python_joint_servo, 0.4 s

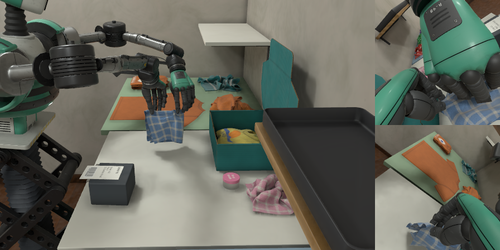R joints 111 31 -107 104 111 -41 -23, 438 55 976, 5 2 -100, 7 100 2, 0, tips 13 37 125, 21 52 126, 4 52 127, -13 48 123, -28 49 109. L joints 100 43 -98 90 121 -48 -43, 537 56 975, 4 -11 -99, -21 97 -12, 0, tips 15 -38 125, 22 -51 126, 1 -51 126, -13 -47 122, -27 -49 109. Torso joints 256. Base. Camera 518 -1116 1418, 4 92 -40, 100 -4 0
right.servo_j([1.931, 0.543, -1.864, 1.822, 1.935, -0.712, -0.396])
right.gripper.move(0.000)
right.move_thumb(0.013, 0.037, 0.125)
right.move_index(0.021, 0.052, 0.126)
right.move_middle(0.004, 0.052, 0.127)
right.move_ring(-0.013, 0.048, 0.123)
right.move_little(-0.028, 0.049, 0.109)
left.servo_j([1.754, 0.752, -1.718, 1.572, 2.105, -0.841, -0.759])
left.gripper.move(0.000)
left.move_thumb(0.015, -0.038, 0.125)
left.move_index(0.022, -0.051, 0.126)
left.move_middle(0.001, -0.051, 0.126)
left.move_ring(-0.013, -0.047, 0.122)
left.move_little(-0.027, -0.049, 0.109)
torso.move(0.256)
base.move(0.000, 0.000, 0.000)

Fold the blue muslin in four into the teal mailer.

right.servo_j([1.937, 0.558, -1.832, 1.778, 1.991, -0.757, -0.458])
right.move_thumb(0.020, 0.079, 0.102)
right.move_index(0.019, 0.029, 0.115)
right.move_middle(0.005, 0.036, 0.118)
right.move_ring(-0.013, 0.047, 0.122)
left.servo_j([1.727, 0.776, -1.674, 1.558, 2.139, -0.771, -0.729])
left.move_thumb(0.020, -0.079, 0.102)
left.move_index(0.018, -0.027, 0.114)
left.move_middle(0.005, -0.039, 0.119)
